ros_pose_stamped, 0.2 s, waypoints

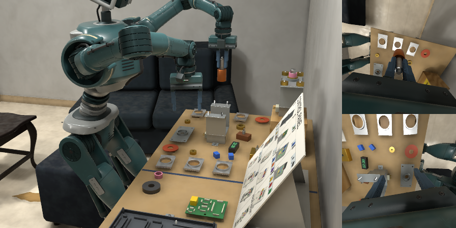R 366 -104 158, 1 0 -100, -97 -24 -1, 78. L 438 222 234, -1 1 -100, 100 -2 -1, 18. Base. Camera 686 -1379 649, -27 89 -37, 96 28 -3
right_pose: {position: {x: 0.3655, y: -0.1041, z: 0.1584}, orientation: {x: -0.787, y: 0.617, z: -0.004, w: 0.006}}
right_gripper: {position: 0.0781}
left_pose: {position: {x: 0.4382, y: 0.2222, z: 0.2344}, orientation: {x: -0.713, y: -0.701, z: 0.000, w: 0.004}}
left_gripper: {position: 0.0184}
base: {forward: 0.0000, left: 0.0000, turn_left: 0.000}

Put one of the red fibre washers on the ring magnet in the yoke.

right_pose: {position: {x: 0.3336, y: -0.1308, z: 0.1276}, orientation: {x: -0.812, y: 0.584, z: -0.002, w: 0.003}}
right_gripper: {position: 0.0821}
left_pose: {position: {x: 0.4381, y: 0.2219, z: 0.2349}, orientation: {x: -0.713, y: -0.701, z: 0.000, w: 0.004}}
left_gripper: {position: 0.0000}
